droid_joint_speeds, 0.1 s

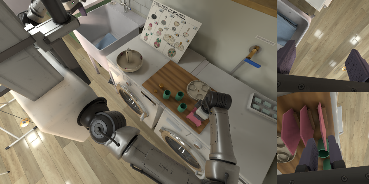R joints 119 88 -122 115 -90 87 123, 387 -492 136, 0 0 -100, -99 11 0, 22. L joints 70 75 -36 121 109 -111 -20, 375 377 320, 7 -19 -98, -94 -34 0, 94. Torso joints 475. Base. Camera 37 -388 770, 35 31 -88, 64 -77 -2

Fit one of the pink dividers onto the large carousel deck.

[0.00, 0.00, 0.00, 0.00, 0.00, 0.00, 0.00, 0.76, 0.00, 0.00, 0.00, 0.00, 0.00, 0.00, 0.00, 0.00, 0.000, 0.000, 0.000, 0.00]
